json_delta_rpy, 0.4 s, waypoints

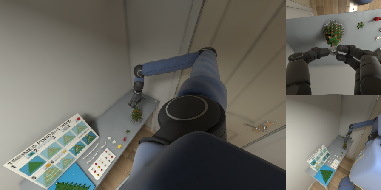R 495 -532 224, 18 -2 -98, 14 99 1, 18, tips 0 -22 159, 15 19 160, -15 19 161. Base. Head -55 43. Camera 100 -79 899, 42 -60 -68, -82 -57 0

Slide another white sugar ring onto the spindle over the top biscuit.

{"arm": {"position": {"x": 0.0, "y": -0.6, "z": -34.6}, "rotation": {"roll": -0.1, "pitch": -0.1, "yaw": -0.2}, "grip": 0.03, "thumb": {"thumb_x": 0.0, "thumb_y": 10.0, "thumb_z": -5.0}, "index": {"index_x": 0.0, "index_y": -8.0, "index_z": -4.0}, "middle": {"middle_x": 0.0, "middle_y": -10.0, "middle_z": -5.9}}}
